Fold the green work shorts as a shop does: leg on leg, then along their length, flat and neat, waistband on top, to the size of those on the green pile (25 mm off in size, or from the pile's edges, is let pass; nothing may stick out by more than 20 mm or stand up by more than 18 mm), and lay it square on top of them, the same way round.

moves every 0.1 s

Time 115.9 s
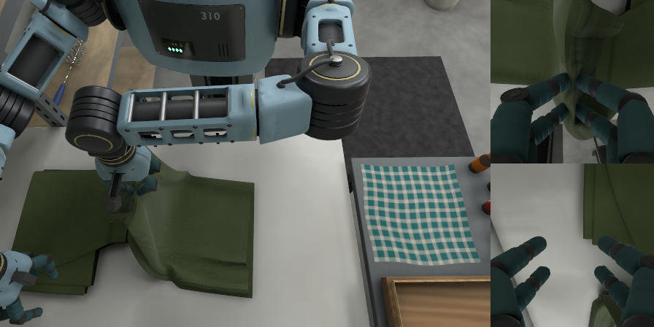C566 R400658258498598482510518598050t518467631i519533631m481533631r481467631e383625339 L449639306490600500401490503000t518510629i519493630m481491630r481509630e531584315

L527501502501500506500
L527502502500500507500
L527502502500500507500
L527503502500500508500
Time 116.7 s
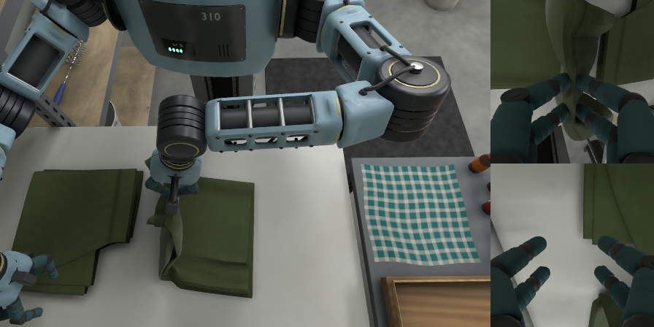C566 R400658258498598482510518598050t518467631i519533631m481533631r481467631e383625339 L466643306472596500404472503000t518510629i519493630m481491629r481509630e557588316

L523517501501500511500
L523518501501500511500
L522518502501500511500
L521517502500500511500
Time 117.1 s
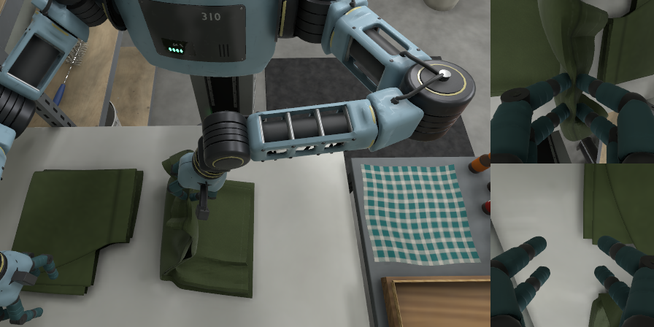C566 R400658258498598482510518598050t518467631i519533631m481533631r481467631e383625339 L473649305459591502409459503000t518510629i519493630m481492629r481510631e570595320

L519516501500500510500
L518516501500500509500
L517515501500500509500
L516515501500500508500
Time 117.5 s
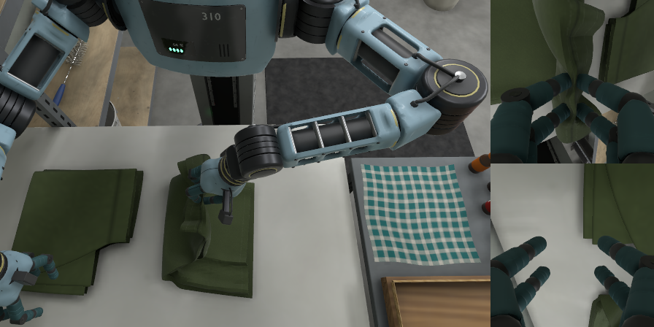C566 R400657258498598482510518598050t518467631i519533631m481533631r481467631e383625339 L479654305449586502414449503000t518510629i519494630m481492629r481510631e580601326

L516515501500500508500
L515515501500500508500
L514514502500500507500
L512513501500500507500
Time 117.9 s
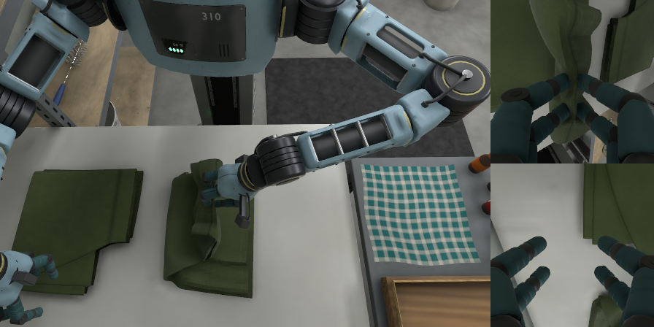C566 R400657258498598482510518598050t518467631i519533631m481533631r481467631e383625339 L484659305442581502419442502000t518510629i519494630m481492629r481510631e587606332

L511512501500500506500
L510512501500500506500
L510511501500500505500
L508509501499500504500
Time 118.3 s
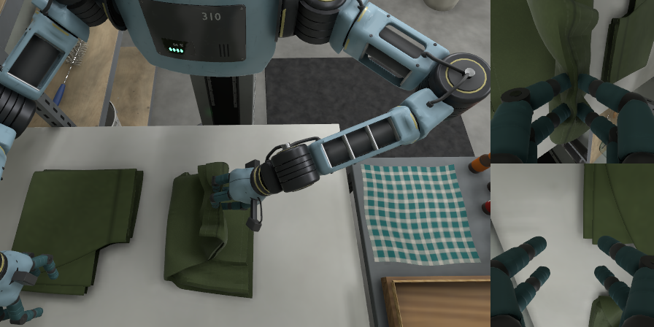C566 R400657258498598482510518598050t518467631i519533631m481533631r481467631e383625339 L487663305436577503423436502000t518510629i519494630m481492629r481510631e590609336

L505506501499500503500
hold
hold
hold
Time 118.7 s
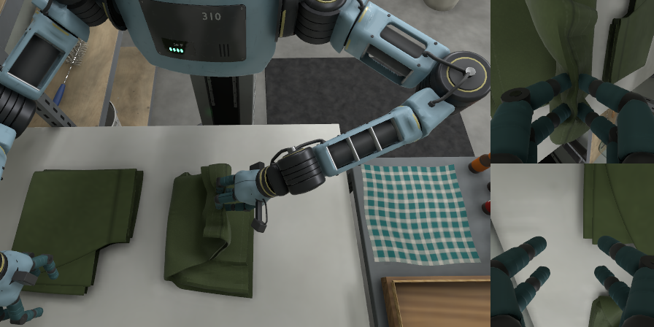C566 R400657258498598482510518598050t518467631i519533631m481533631r481467631e383625339 L488665305434575502425434502000t518510629i519494630m481492629r481510631e592610338

L500499501
hold
hold
hold
L499499502
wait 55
L502502501500500501500
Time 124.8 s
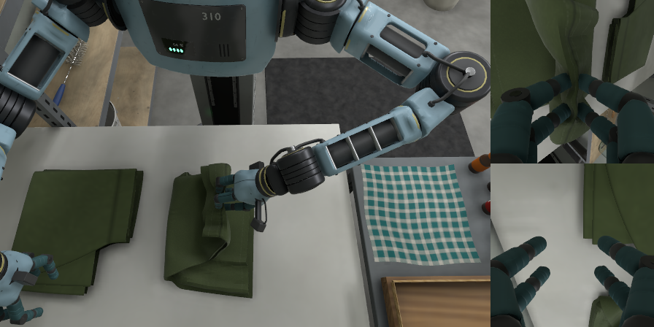C566 R400657258498598482510518598050t518467631i519533631m481533631r481467631e383625339 L488665305434575502425434503000t518510629i519494630m481492629r481510631e592610338

L504504501500500502500
L506507500500500503500
L508509500500500504500
L509511501500500504500
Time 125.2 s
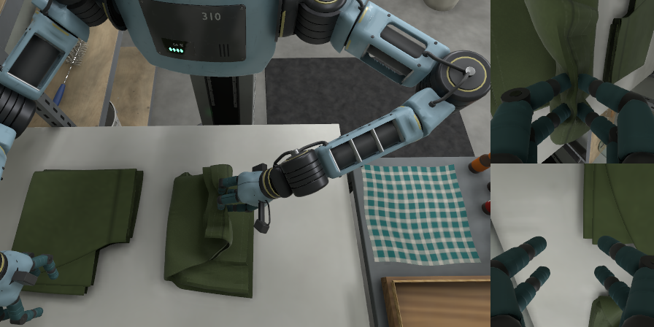C566 R400657258498598482510518598050t518467631i519533631m481533631r481467631e383625339 L490667305432574502426432502000t518510629i519494629m481492629r481510631e593611340

L510512501500500505500
L510513501500500505500
L510513501500500505500
L510513501500500505500
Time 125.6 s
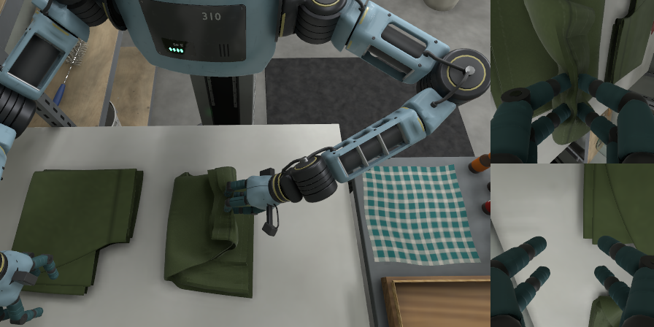C566 R400657258498598482510518598050t518467631i519533631m481533631r481467631e383625339 L493671304428570503430428502000t518510629i519494629m481492629r481510631e595613343

L510513501500500505500
L510512501500500505500
L510512501500500504500
L509512501500499503500
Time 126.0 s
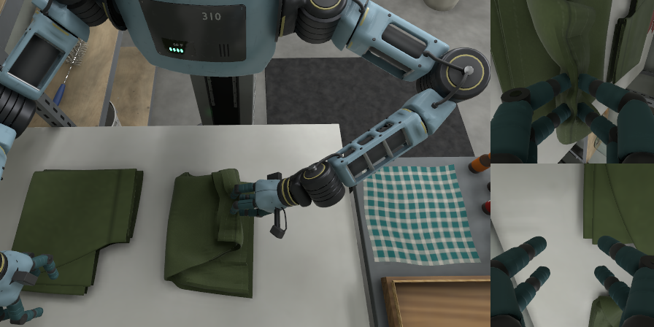C566 R400657258498598482510518598050t518467631i519533631m481533631r481467631e383625339 L496676304425566503434425502000t518510629i519494629m481492629r481510631e596615346

L508511501500500503500
L507510502500500503500
L506508502
L505507502500500502500
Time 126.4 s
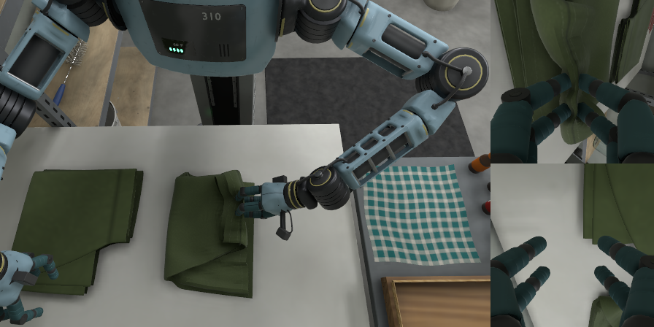C566 R400657258498598482510518598050t518467631i519533631m481533631r481467631e383625339 L499679304423563503437422502000t518510629i519494629m481492629r481510631e597616347

L504505501t500475485
L503503501
hold
L500500501
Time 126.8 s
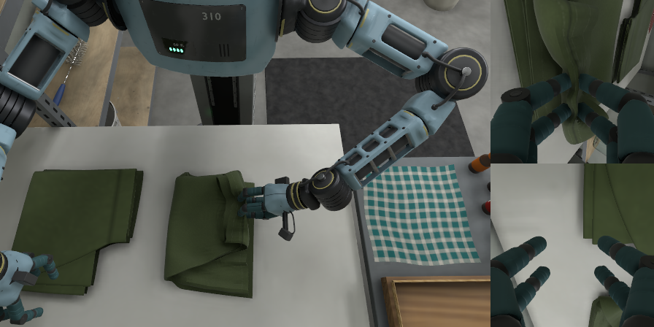C566 R400657258498598482510518598050t518467631i519533631m481533631r481467631e383625339 L500681304422562503438422502000t518510629i519494629m481492629r481510631e597616348

L500500501500500501500
hold
hold
hold
hold
Lm500536473
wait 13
L501499502
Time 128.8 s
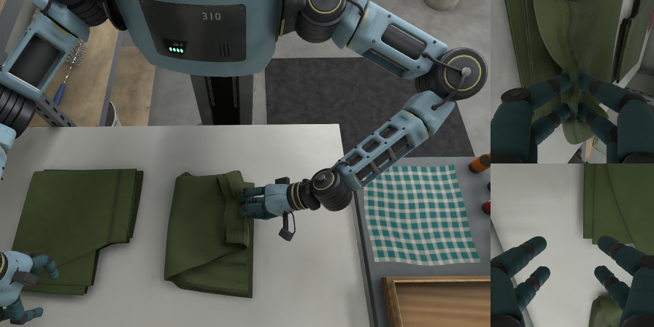C566 R400657258498598482510518598050t518467631i519533631m481533631r481467631e383625339 L500681304421562503438421502000t518510629i519494629m481492629r481510631e597617348

L502500502
L504500503
L506501503
L507501504
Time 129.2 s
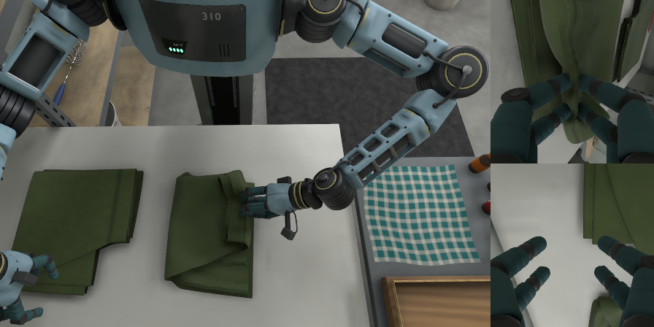C566 R400657258498598482510518598050t518467631i519533631m481533631r481467631e383625339 L501681305421562503438421502000t518510629i519494629m481492629r481510631e598616349

L508501504499500500500
L508501504
L508501504
L507501504
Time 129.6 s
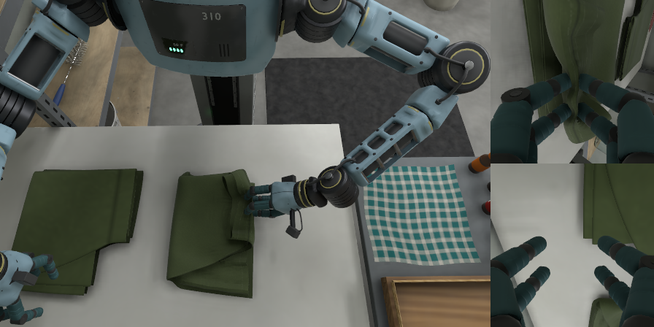C566 R400657258498598482510518598050t518467631i519533631m481533631r481467631e383625339 L504682306421562502438421502000t518510629i519494629m481492629r481510631e599616351

L506501504
L506501504
L505501503
hold
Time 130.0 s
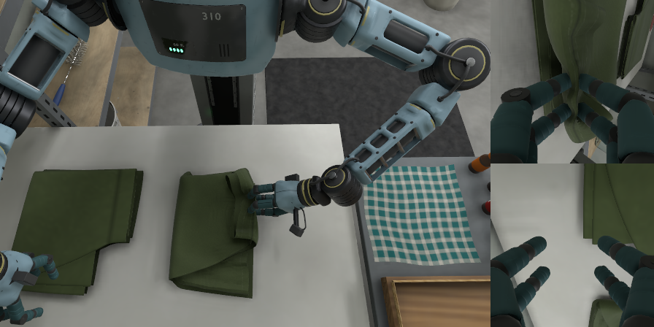C566 R400657258498598482510518598050t518467631i519533631m481533631r481467631e383625339 L506682307421562502438421502000t518510629i519494629m481492629r481510631e600615353

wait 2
L500499501
L500499501500500499500t500476485i500535472m500535473r500461470
Lt500488493i500522485m500522486r500474483
L501499501500500498500t500512501i500490500m500491500r500505498
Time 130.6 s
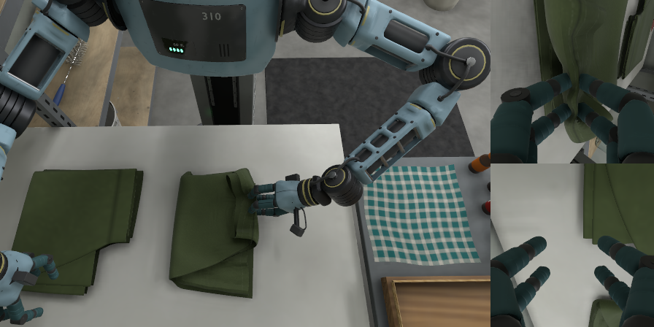C566 R400657258498598482510518598050t518467631i519533631m481533631r481467631e383625339 L506682307422563502437422502001t518511629i519494629m481492629r481511631e600615353

L501499501500500498500t500530502i500466502m500468502r500530500
L501499501500500497500t500533502i500460502m500463502r500535501
L501499502500500497500i500470500m500471501
L501498501500501496500t500508499i500487499m500487499r500513499
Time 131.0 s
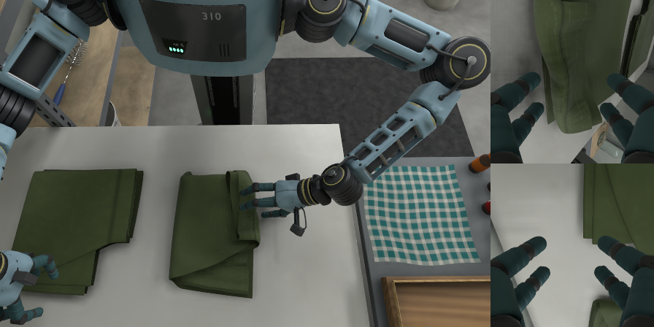C566 R400657258498598482510518598050t518467631i519533631m481533631r481467631e383625339 L507682307424565503435424502070t518544631i519458631m481458631r481542632e600615353

L501498501500500496500t500501500m500497500r500503500
L501498501500500496500
L502498501500500496500
L502497501500500495500
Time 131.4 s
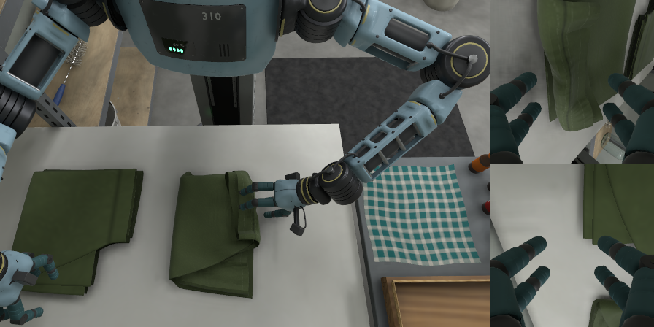C566 R400657258498598482510518598050t518467631i519533631m481533631r481467631e383625339 L508682307427569503431427502071t518544631i519457631m481457631r481543632e600614353

L502496501500500493500
L502496501500500490500e498493493
L502495501500500488500
L503494501500500487500
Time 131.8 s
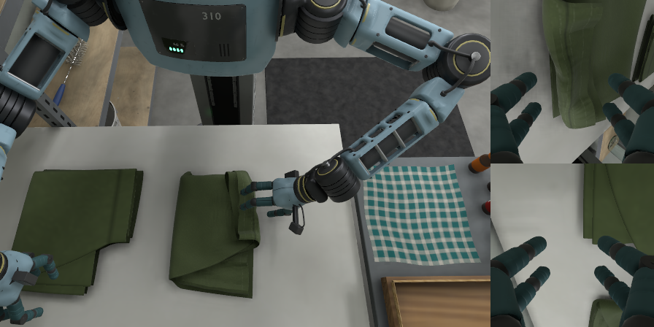C566 R400657258498598482510518598050t518467631i519533631m481533631r481467631e383625339 L508681307435576502424435502071t518544631i519457631m481457631r481543632e600612351

L503493502500500488500
L503493501500500489500
L503493501500500490500
L503493501500500490500
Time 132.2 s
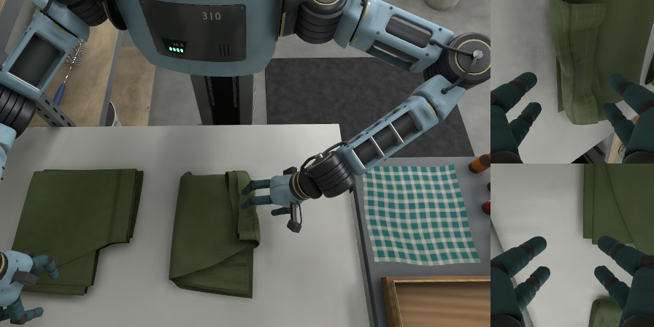C566 R400657258498598482510518598050t518467631i519533631m481533631r481467631e383625339 L510679307446584502416446503071t518544631i519457631m481457631r481543632e599611350

L502494501500500491500
L502494501500500493500
hold
L501498501500500498500
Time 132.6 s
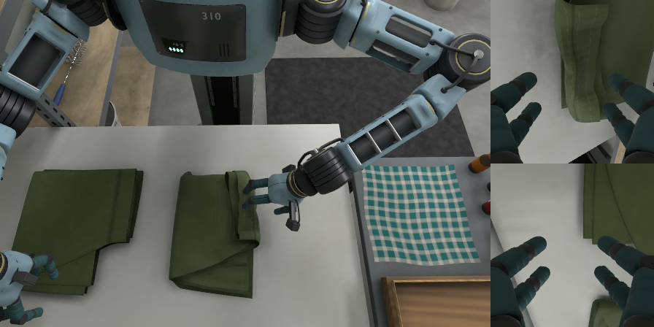C566 R400657258498598482510518598050t518467631i519533631m481533631r481467631e383625339 L511677307452588502412452503071t518544631i519457631m481457631r481543632e598610348

hold
hold
hold
L496499501500500497500t500512500i500488501m500487500r500513500
L493498501500501494500t500514500i500485501m500485500r500515500
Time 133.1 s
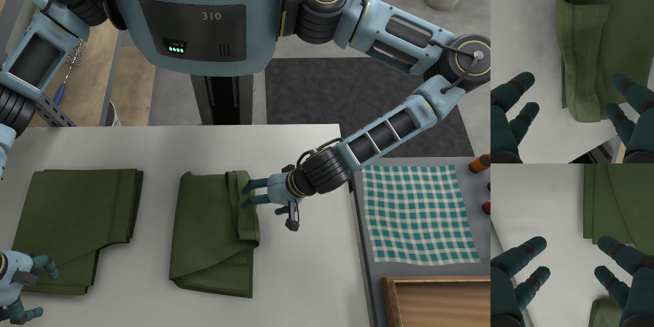C566 R400657258498598482510518598050t518467631i519533631m481533631r481467631e383625339 L510677307454589502411454503083t518550632i519451632m481451632r481549632e598610348

L490497501500501490500i500488500r500513499
L489497501499500489500
L487497502499500487500
L487497502500500486500
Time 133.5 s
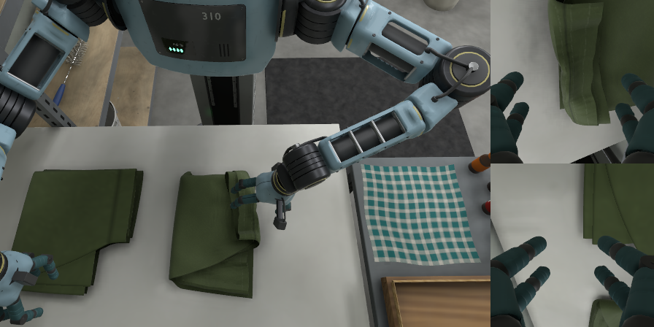C566 R400657258498598482510518598050t518467631i519533631m481533631r481467631e383625339 L507677307466594501406466504098t518557631i519443631m481443631r481558631e594610341

L486497502500500485500i500499500
L486497502500500484500
L486498502499500483500
L487498501500500482500
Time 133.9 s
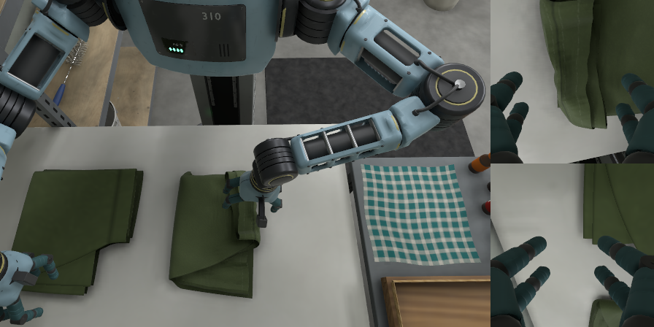C566 R400657258498598482510518598050t518467631i519533631m481533631r481467631e383625339 L503676307484599500401484504099t518557631i519442631m481442631r481558631e585609331

L488499501500500481500
L489499501500500481500
L491500502500500482500
L492501502500500483500
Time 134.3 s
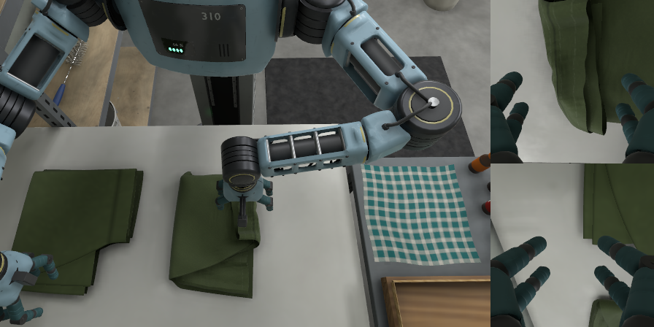C566 R400658258498598482510518598050t518467631i519533631m481533631r481467631e383625339 L500676308505600500400505504099t518557631i519442631m481442631r481558631e572607321

L493502502500500484500
L493503501500501485500
L494503501499501485500
L495504501499500485500
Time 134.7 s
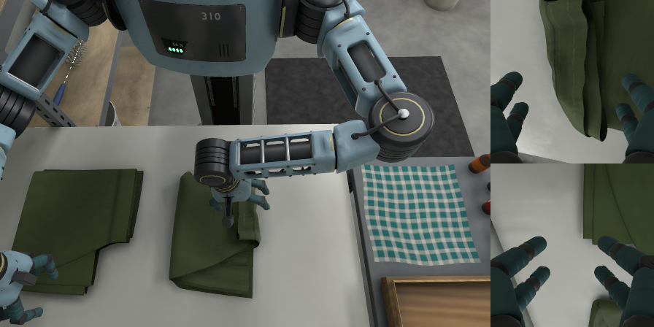C566 R400658258498598482510518598050t518467631i519533631m481533631r481467631e383625339 L498677308523597499403523504099t518557631i519442631m481442631r481558631e561607315

L496504501500500486500
L498505501500500488500
L499506501500500491500
L500506501500500494500
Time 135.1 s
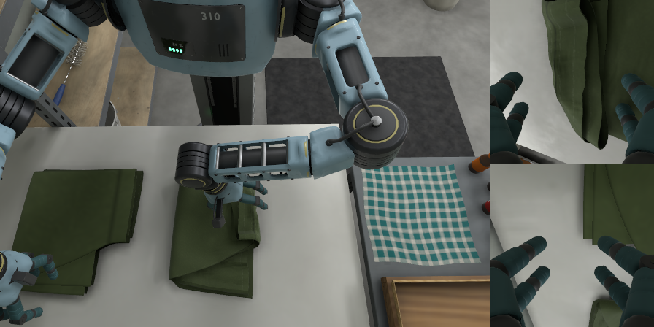C566 R400658258498598482510518598050t518467631i519533631m481533631r481467631e383625339 L497679308536593499407536504099t518557631i519442631m481442631r481558631e551607312

L500507501500500496500
L501507501500500497500
L501507501499500497500
L501507501
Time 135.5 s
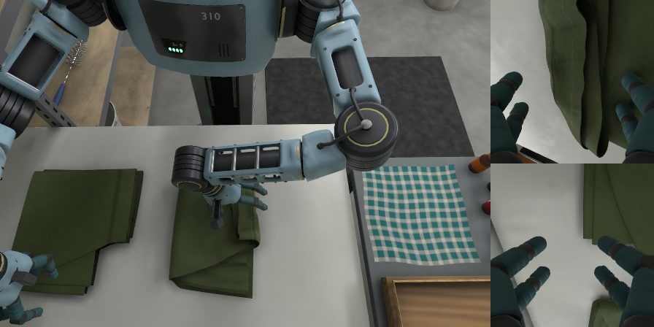C566 R400658258498598482510518598050t518467631i519533631m481533631r481467631e383625339 L497682308540592499408540504099t518557631i519442631m481442631r481558631e548608312

L503505501500500498500
L506502501500500499500
L509501501
L511500501
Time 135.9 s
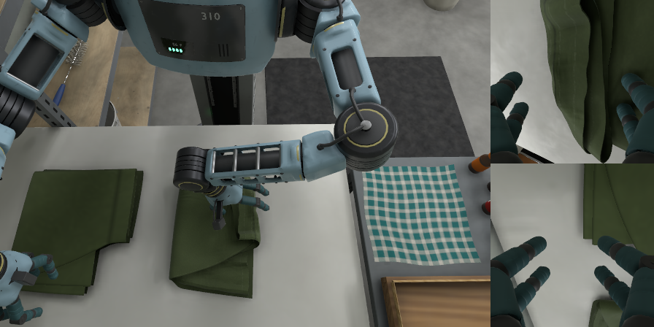C566 R400658258498598482510518598050t518467631i519533631m481533631r481467631e383625339 L499682308541591499409541504099t518557631i519442631m481442631r481559631e549609312

L512500501
L513500501r500498501
L513500501e509495502
L513500501
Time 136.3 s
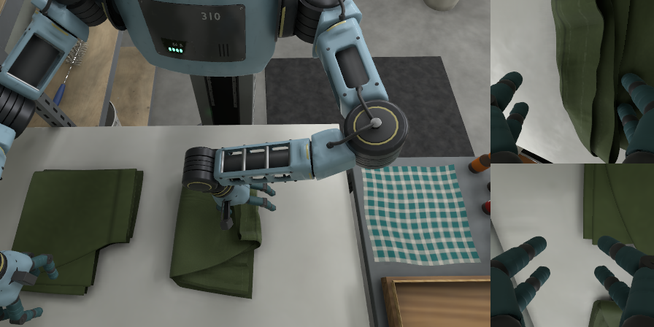C566 R400658258498598482510518598050t518467631i519533631m481533631r481467631e383625339 L503683308541591499409541503099t518558631i519442631m481442631r481560631e552608313

L512500501r500497501
L512500501
L512500501r500497501
L513500501r500497501
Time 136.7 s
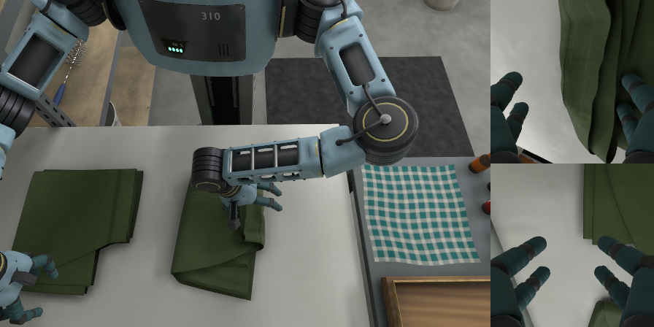C566 R400658258498598482510518598050t518467631i519533631m481533631r481467631e383625339 L506682308541591499409541504100t518558631i519442631m481442631r481559631e556607314

L513500501r500497501
L512500501
L512500501r500497500
L512500501t501500500
